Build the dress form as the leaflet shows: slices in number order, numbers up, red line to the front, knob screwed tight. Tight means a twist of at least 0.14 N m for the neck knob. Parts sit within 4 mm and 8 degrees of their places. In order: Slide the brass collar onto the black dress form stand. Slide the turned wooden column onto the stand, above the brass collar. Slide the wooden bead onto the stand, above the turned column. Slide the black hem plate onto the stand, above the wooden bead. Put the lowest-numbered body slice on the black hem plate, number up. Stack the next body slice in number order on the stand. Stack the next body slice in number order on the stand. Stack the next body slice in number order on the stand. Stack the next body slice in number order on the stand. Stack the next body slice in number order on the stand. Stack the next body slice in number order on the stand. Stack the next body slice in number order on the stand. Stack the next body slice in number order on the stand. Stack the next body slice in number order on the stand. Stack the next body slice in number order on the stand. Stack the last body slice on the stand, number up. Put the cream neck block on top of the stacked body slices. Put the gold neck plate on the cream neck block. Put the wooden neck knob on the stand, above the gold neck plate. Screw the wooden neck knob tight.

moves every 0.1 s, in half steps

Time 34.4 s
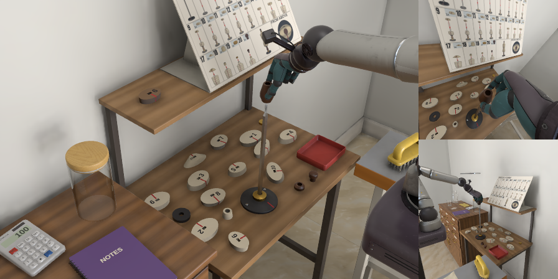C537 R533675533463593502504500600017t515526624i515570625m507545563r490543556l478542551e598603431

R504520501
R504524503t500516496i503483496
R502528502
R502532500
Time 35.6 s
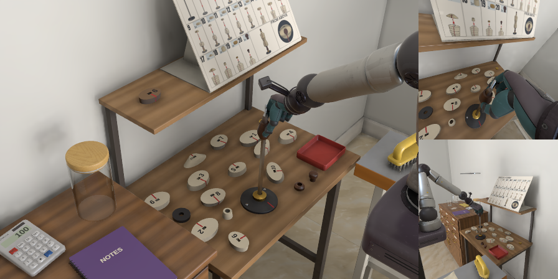C537 R533703533463593502504499600017t514526624i516570625m507545563r490543556l478542551e586604441

R504622501
R504622501
R504622501
R504622499
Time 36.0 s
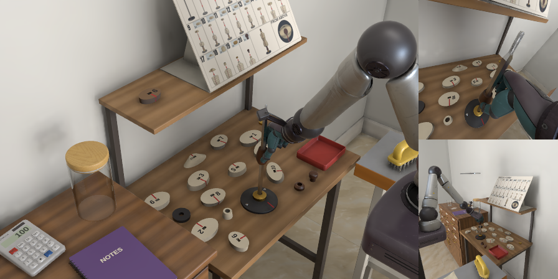C537 R533728533463593502504499600017t515525624i515569625m507545563r490543556l478542551e573607456

R502622498e411564575
R502620498
R502604498
R502582498
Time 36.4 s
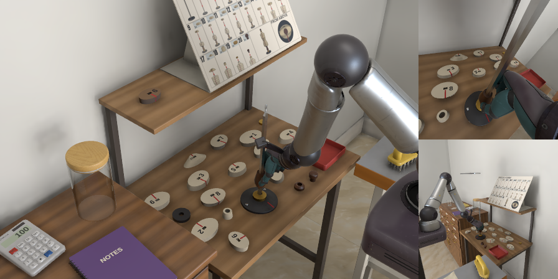C537 R533748533463593502504499600017t515525624i515569625m507545563r490543556l478542551e558619469

R504556499
R504534501
R502516500
hold
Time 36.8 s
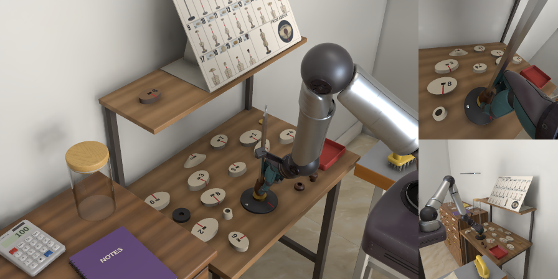C537 R534754533463593502504499600017t515525624i515569625m507545563r490543556l478542551e553626473

hold
R504502501t502513497i502488497
Rt501504499i501496499
Rt500499500i500501500
R508502499500502500500t499497500i499503500
R516500499500506500500t499495500i499505500
R528498501500512498500t500493500i500506500m500499505r500498504l501498503
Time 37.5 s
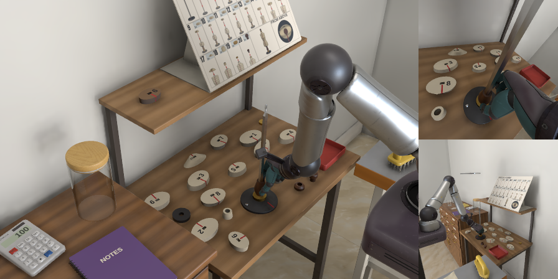C537 R535755533463593502505499600022t515522624i514573625m507545563r490543556l478542551e553626473

R544494504500520498500t500495500i500504500m500498507l501497505
R558496506500526498500i501501500m500499508r500498507l500499503
R572498509499532496500m500500506r500500504l500499505
R576498516499536496500m500500504r500500504
